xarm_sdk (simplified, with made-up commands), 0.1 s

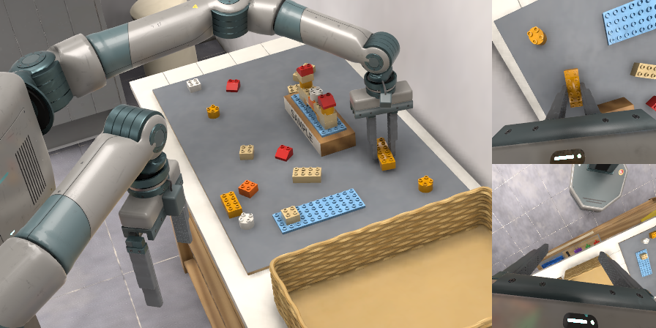R 495 -168 1038, 0 0 -100, 0 100 0, 128. L 724 500 774, 0 0 -100, -91 -41 0, 30. Base. Camera 967 -985 1931, -29 74 -61, 95 27 -13
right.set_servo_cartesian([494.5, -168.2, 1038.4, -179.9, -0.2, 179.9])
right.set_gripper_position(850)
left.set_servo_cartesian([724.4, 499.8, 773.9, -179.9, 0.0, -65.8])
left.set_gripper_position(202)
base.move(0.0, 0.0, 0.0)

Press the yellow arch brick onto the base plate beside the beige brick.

right.set_servo_cartesian([494.2, -168.6, 1038.7, -180.0, -0.1, 179.9])
left.set_servo_cartesian([707.2, 468.8, 793.5, -180.0, -0.1, -79.3])
left.set_gripper_position(0)
